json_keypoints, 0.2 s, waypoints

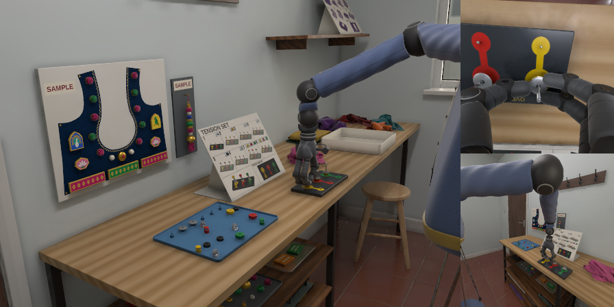R 727 -463 32, 0 0 -100, -3 100 0, 14, tips 0 -20 158, 15 17 160, -15 17 160. Camera 3 915 581, 61 -75 -26, -78 -62 -4
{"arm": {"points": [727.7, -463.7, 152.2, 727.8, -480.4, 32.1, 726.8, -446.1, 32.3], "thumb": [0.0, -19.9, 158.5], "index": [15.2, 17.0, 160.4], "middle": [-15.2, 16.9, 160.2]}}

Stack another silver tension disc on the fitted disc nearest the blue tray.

{"arm": {"points": [727.5, -463.6, 151.2, 727.6, -480.6, 31.2, 726.6, -445.7, 31.3], "thumb": [0.0, -20.9, 158.4], "index": [15.2, 18.1, 160.3], "middle": [-15.2, 17.9, 160.2]}}
